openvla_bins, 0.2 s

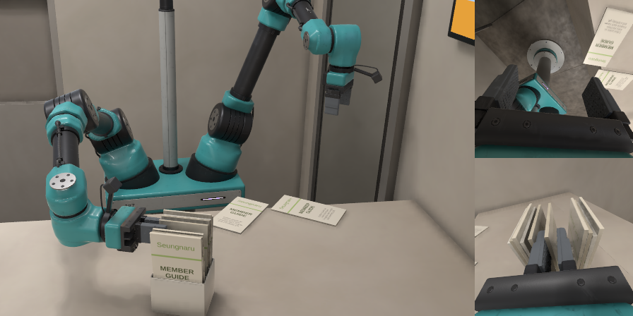R -149 147 1096, 98 8 -16, -17 32 -93, 13. L 289 -153 1582, -2 91 41, -46 35 -81, 94. Camera 733, 2 -92 -39

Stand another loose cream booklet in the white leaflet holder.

123 127 129 128 128 128 53 128 128 128 128 128 128 255
